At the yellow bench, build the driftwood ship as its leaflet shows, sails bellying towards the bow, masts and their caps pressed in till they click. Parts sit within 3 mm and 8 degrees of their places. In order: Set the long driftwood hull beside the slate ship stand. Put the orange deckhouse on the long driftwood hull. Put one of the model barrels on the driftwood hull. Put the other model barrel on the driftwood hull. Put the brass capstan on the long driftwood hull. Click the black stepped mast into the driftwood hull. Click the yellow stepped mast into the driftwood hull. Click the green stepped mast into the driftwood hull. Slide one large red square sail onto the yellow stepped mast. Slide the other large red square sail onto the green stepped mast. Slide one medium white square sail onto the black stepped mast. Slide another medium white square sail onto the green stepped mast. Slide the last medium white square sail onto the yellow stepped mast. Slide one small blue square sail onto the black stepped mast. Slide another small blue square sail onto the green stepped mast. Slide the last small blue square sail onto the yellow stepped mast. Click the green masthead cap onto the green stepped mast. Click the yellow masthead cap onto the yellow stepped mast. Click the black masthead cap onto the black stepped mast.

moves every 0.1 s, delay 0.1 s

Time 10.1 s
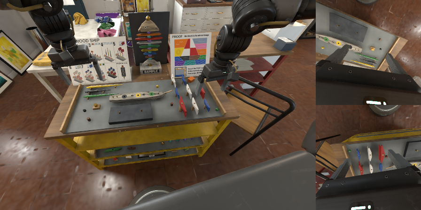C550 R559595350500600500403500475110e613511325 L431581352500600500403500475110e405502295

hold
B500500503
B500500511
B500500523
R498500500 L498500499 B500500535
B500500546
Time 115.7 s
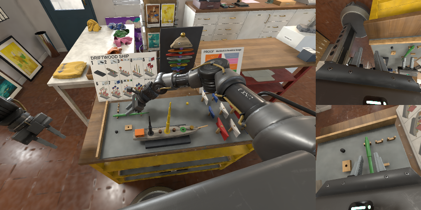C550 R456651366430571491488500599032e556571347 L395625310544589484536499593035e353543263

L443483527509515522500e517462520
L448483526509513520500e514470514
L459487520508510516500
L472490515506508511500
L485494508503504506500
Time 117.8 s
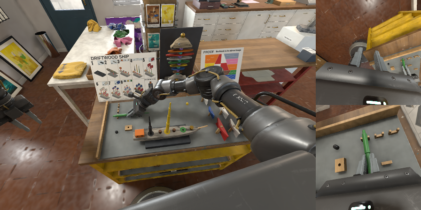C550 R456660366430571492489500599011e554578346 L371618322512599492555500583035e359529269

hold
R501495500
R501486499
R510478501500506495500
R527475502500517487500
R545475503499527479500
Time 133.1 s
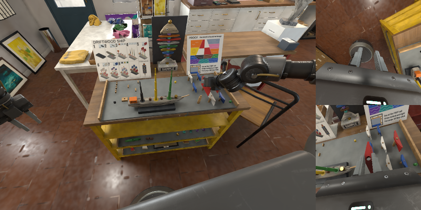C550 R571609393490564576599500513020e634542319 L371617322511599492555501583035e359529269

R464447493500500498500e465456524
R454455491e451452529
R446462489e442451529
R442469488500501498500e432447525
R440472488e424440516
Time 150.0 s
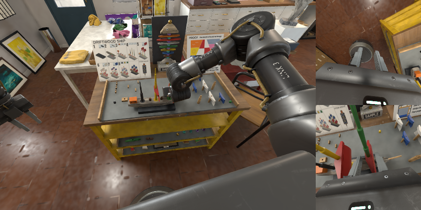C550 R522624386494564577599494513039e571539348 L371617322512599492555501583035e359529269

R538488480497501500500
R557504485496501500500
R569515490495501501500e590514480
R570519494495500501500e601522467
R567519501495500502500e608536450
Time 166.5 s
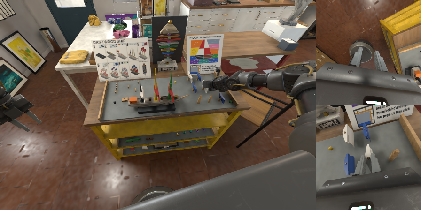C550 R588647426490564576599500513016e621562330 L371617322511599492555501583035e359529269

R500482500
R500471500
R497460498
R486452490
R473449480e508470494
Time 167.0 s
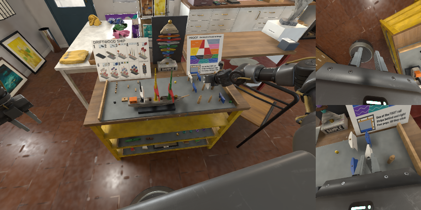C550 R587633426490564576599500513016e625554327 L371617322511599492555501583035e359529269

R461453472499500499500
R455459468499500498500
R451464466
R450466464500500499500
R450467464500500499500e472470516
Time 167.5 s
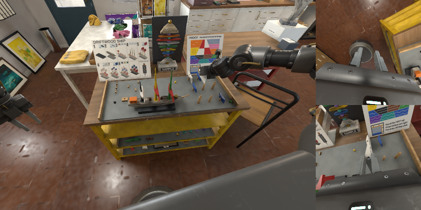C550 R567611411491564576599499513016e623541328 L371617322512599492555501583035e359529269

R449466464500500498500
R450467464
R450467465
R454471467500501499500e442458515
R459475470500501498500e439451508
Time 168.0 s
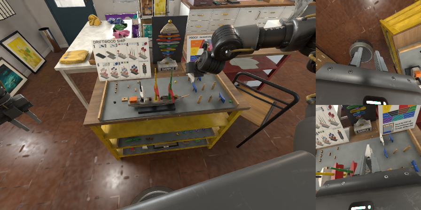C550 R544596395491564576599497513016e607527336 L371617322512599492555501583035e359529269

R468482476e448458502
R476489482e460468498
R485496489e472479497
R491499493e480486498
R495502496e489495500
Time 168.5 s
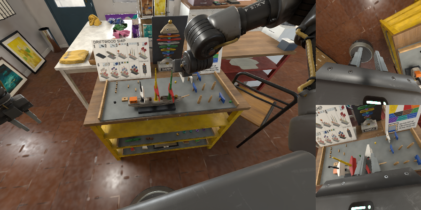C549 R529588384493564577599495513016e585509337 L371617322512599492555500583035e360529269

R497503498e494499501
hold
hold
hold
hold
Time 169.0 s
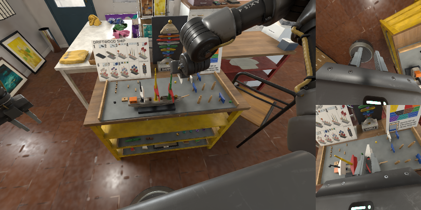C550 R528589383493564576599496513016e581508337 L371617322512599492555500583035e359529269

hold
R494501506
R488502512
R484504516
R484505517
R489506511
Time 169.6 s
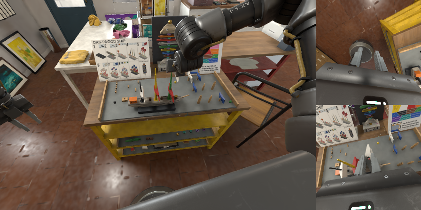C550 R523590388493564576599495513016e578510339 L371617322511599492555500583035e359529269

R496509504
R500515500
R501521499
R500522500
R500520500e495511505
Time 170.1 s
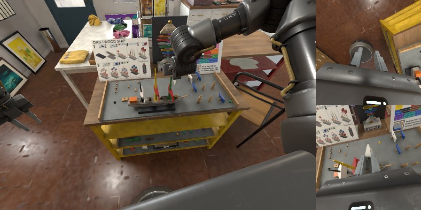C550 R521598390493564576599496513016e575517342 L371617322511599492555500583035e359529269

R500520500e495511505
R500523499
R500524499
R500523500
R500517500
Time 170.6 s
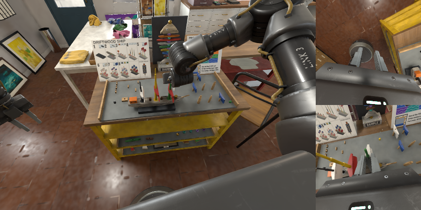C550 R521610390493564576599495513016e573525345 L371617322511599492555500583035e359529269

R500511500
hold
hold
hold
hold
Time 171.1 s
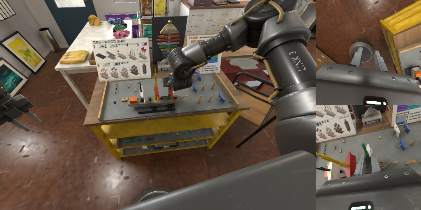C549 R521612390493564577599495513016e572527346 L371617322511599492555500583035e359529269

R500500500500500500500
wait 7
R500500500500500500523
hold
hold
hold
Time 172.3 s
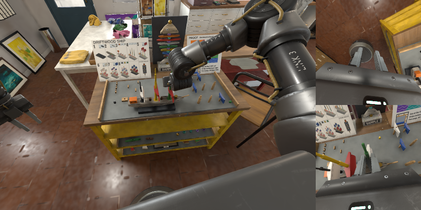C550 R521612390493564577599495512023e572527346 L371617322512599492555500583035e359529269

hold
hold
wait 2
R501494492
R502486483499500500500
R502471478
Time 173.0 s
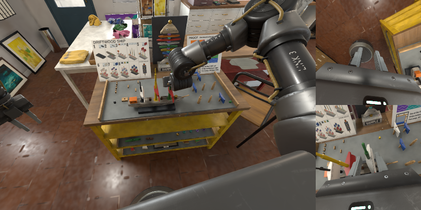C550 R521611388493564577599495513039e572524345 L371617322511599492555501583035e359529269

R502458480
R503446491e511458482
R508445507500500500500e525464480
R518465529e542488488
R528493547499500501500e550516497
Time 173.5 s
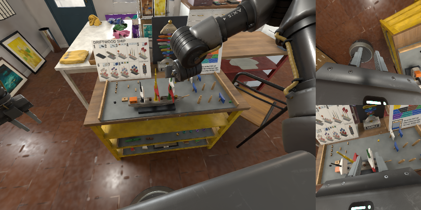C549 R523591384493564576599495513039e576510339 L371617322512599492555500583035e360529269

R533517556e548533503
R533527557500500501500e540538504
R532531555501500501500e532537503
R531531553501500502500e524535503
R532531553e518538504
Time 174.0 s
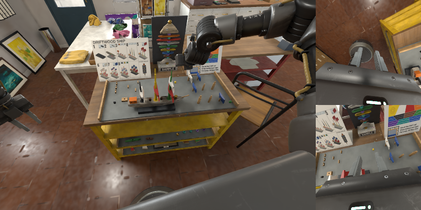C550 R539598411493565576599497512039e598526339 L371617322511599492555501583035e359529269

R532531554e513540504
R533533554500499501500
R533534554
R530535551501500501500
R526538546501500501500
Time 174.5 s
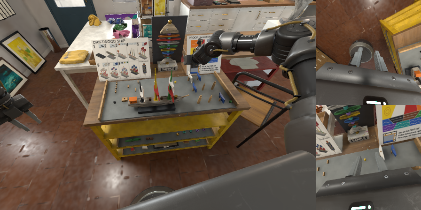C550 R554612436491566575599499513039e600540342 L371617322511599492555501583035e359529269

R522543538
R518546530
R511542518501500501500
R506533509
R502523503
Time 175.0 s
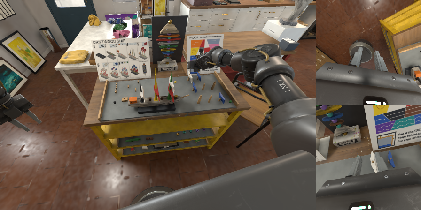C550 R564634453490565575599500513039e587563346 L371617322511599492555501583035e359529269

R500516501
R500510500
R500507500
R500504500
hold
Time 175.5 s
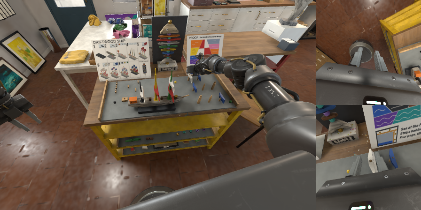C550 R565640454490565576599500513039e584568346 L371617322512599492555500583035e359529269

hold
hold
R501508500
R502515500
R502519500
R501515500
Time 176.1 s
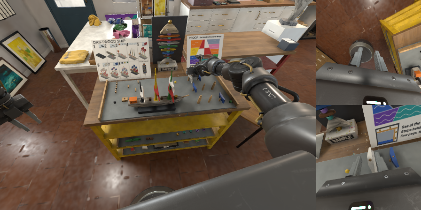C550 R565644454490565576599500513039e582572346 L371617322511599492555500583035e359529269

R500509500
hold
hold
R500500499500500500461
hold
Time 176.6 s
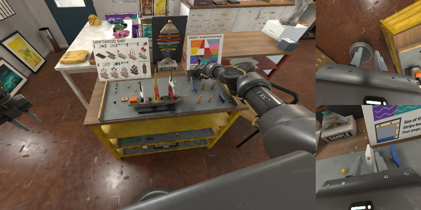C550 R565647454490565576599500513039e581574346 L371617322512599492555500583035e359529269

hold
hold
hold
R500501500
R500500500
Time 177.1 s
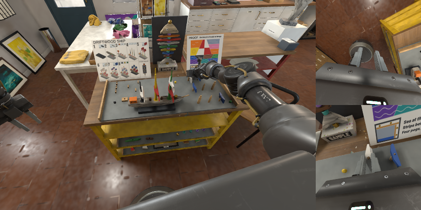C549 R565647454490564576599500513016e581574346 L371617322512599492555500583035e359529269

R500496501
R500491501
R500486500
R500483500
R500475500
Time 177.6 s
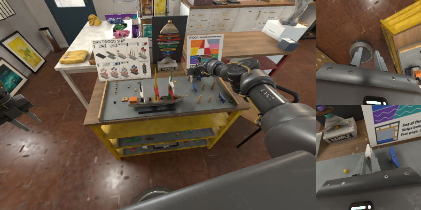C550 R565643454490565576599500513016e583570346 L371617322512599492555500583035e359529269

R500464498
R495453487e528455498
R491450474500500499500e534449494
R486451461e536451490
R483457453e533459487
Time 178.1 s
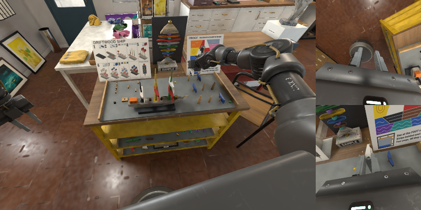C550 R562622446491564576599499512016e597550344 L371618322512599492555501583035e359530269

R480462449499500499500e528465485
R479465447e521469487
R477467448e513471489
R473466449
R470465451500500499500
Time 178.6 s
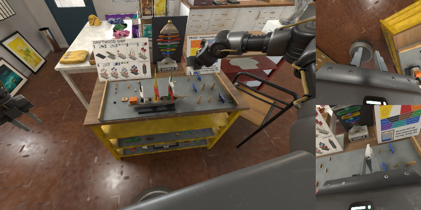C550 R552605422491564576599499513016e607537338 L371617322512599492555501583035e359529269

R467465453
R463466456499500498500e472465502
R460466459e461461503
R457466462e453460502
R454466464500501499500e447459499
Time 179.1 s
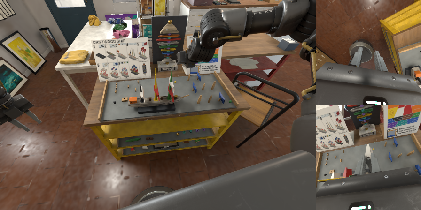C550 R535587400492564576599497513016e598521337 L371617322511599492555501583035e359529269

R452467466e440453492
R452472468e437451485
R454486469499500498500e437461484
R460501473e443479490
R473514482500500499500
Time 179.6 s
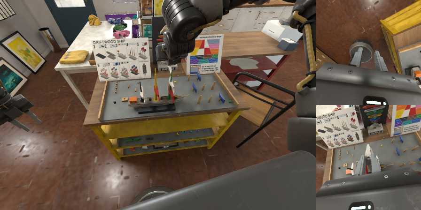C549 R510576383493565576599495513016e565498333 L371617322512599492555500583035e360529269

R487520492
R496519497
R500514499
R500508499
R500506499
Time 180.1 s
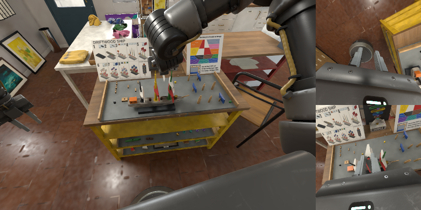C550 R506584380493564576599495513016e557501334 L371617322511599492555501583035e359529269

hold
hold
hold
hold
hold
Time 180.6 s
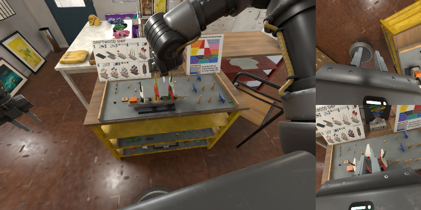C550 R506585380493564576599495513016e557502335 L371617322512599492555501583035e359529269

hold
R494500506
R489501513
R485503517
R485504517
R490506511
